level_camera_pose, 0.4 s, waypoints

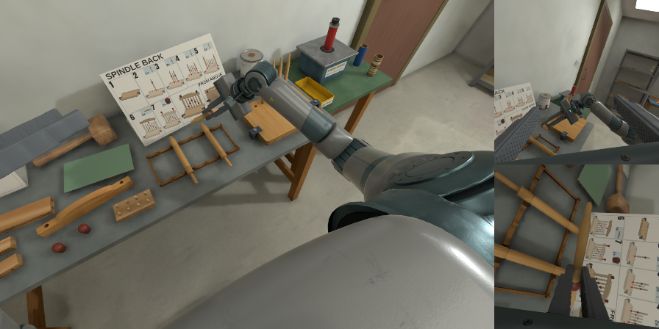R -135 559 594, -66 71 23, -50 -66 56, 13. L -279 249 252, 58 7 81, 75 -44 -50, 128. Base. Camera 706, 0 83 56, 100 0 0
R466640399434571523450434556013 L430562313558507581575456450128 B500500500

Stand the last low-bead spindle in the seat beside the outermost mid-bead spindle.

R489637412425554539503444583000
